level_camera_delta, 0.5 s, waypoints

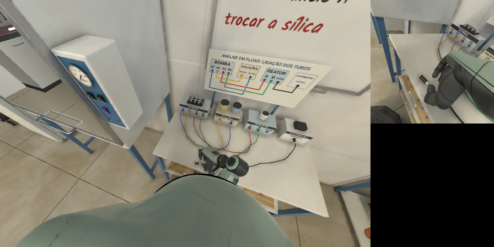R 101 734 274, -28 96 -8, -29 0 96, 13, tips 22 34 129, 23 79 130, 8 52 90, -13 48 79. Base. Camera 756, 0 79 62, 100 0 0

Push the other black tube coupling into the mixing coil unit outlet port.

R474525501499502501493t500505500i500495500m500500499r500500500 B500500500
